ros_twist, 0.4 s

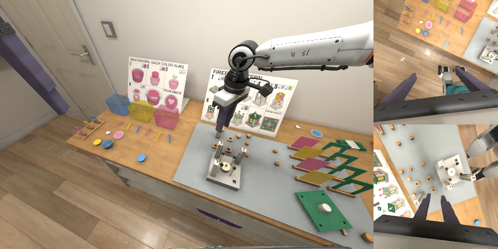R 490 -160 179, 0 0 -100, -61 79 1, 34. L 331 290 403, 0 0 -100, 18 -98 0, 128. Base. Camera 151 -3 543, 70 -3 -72, -4 -100 0

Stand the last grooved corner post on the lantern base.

right_twist: {linear: {x: 0.163, y: -0.050, z: -0.028}, angular: {x: -0.02, y: 0.02, z: 1.16}}
right_gripper: {position: 0.034}
left_twist: {linear: {x: 0.000, y: 0.000, z: 0.000}, angular: {x: 0.00, y: 0.00, z: 0.00}}
left_gripper: {position: 0.128}
cmd_vel: {linear: {x: 0.000, y: 0.000}, angular: {z: 0.000}}
